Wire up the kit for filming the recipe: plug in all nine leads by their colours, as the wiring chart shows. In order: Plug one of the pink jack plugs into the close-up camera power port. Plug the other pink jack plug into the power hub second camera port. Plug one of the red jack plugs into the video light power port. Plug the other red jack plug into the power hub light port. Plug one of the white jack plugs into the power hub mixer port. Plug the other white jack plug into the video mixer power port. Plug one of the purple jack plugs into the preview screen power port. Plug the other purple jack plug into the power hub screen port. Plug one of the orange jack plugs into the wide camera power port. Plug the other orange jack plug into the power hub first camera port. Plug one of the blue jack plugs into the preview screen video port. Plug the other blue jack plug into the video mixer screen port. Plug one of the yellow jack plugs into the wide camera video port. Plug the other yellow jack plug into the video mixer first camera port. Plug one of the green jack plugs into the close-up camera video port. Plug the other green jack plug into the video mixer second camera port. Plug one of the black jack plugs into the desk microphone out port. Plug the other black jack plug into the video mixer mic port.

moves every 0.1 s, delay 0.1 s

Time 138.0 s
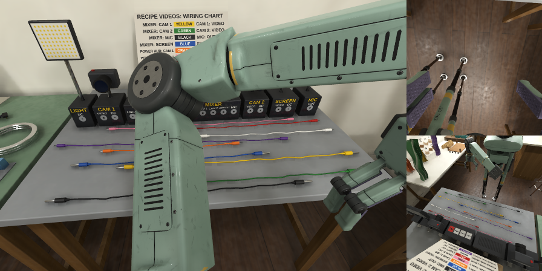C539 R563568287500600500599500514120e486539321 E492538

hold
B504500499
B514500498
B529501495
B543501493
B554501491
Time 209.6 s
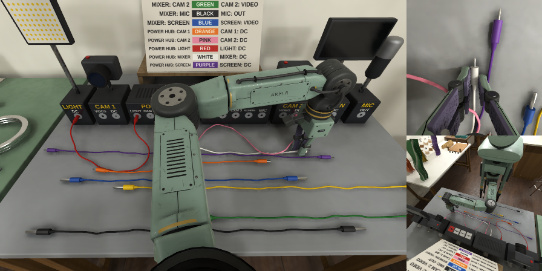C546 R577623349505600500507500400011e485572333 E500546

R500480478
R500473475500497500500
R499473481499493500500e501484498
R492473494499488500500e494482496
R483475507500484500500
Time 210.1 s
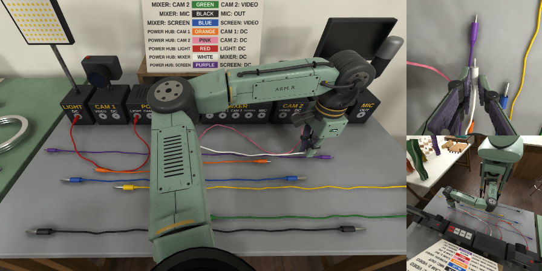C546 R577613340506600501512500401011e485567333 E500546

R476483518500482500500
R473492525499482500500
R473498528499482500500
R473500527500482500500e481497494
R471500524501481501500e481495493
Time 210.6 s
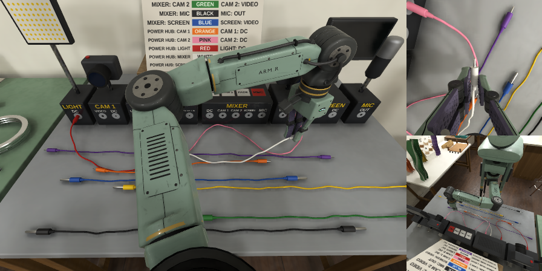C546 R564605351506600502546499411011e473563329 E500546

R469500521501481501500e479497492
R468500517500481500500e477499491
R467500514500482500500e476500490
R466500510500482500500e476500489
R465500508500482500500e475498487
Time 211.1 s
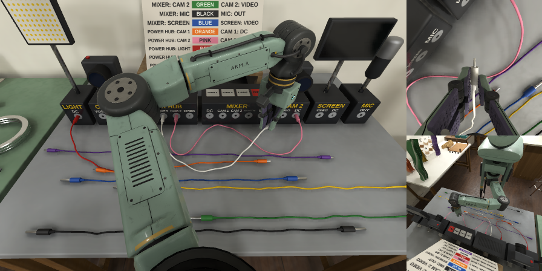C546 R549605360504600504571500430011e464562325 E500546

R463500507500482500500e474497485
R462500505500482501500
R462500503500481501500
R463500503500482500500
R462502504500481500500e477498482
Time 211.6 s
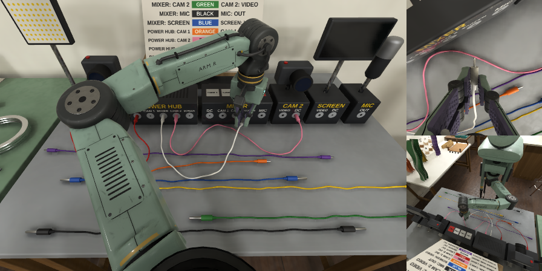C546 R529605364502600505590500457011e450562317 E500546

R464504506500482500500
R467508509500482501500
R471512511499483500500
R477516513500485500500
R483516513500488501500
